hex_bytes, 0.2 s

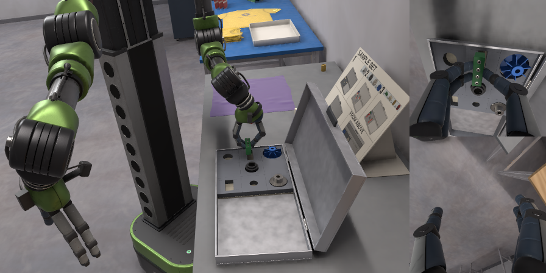R -319 492 492, 0 100 0, 74 0 -67, 126, tips 0 -75 146, 12 74 147, -12 74 147. L 60 701 1054, -9 100 0, 100 9 -2, 12, tips 0 15 144, 12 -14 146, -12 -14 146. Base. Camera 778, -6 53 85, 99 12 0

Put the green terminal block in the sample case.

8008008008008008000008008008008008008008008008007EE8178337C281181CFFF80080080080080E7F3800800800800800800
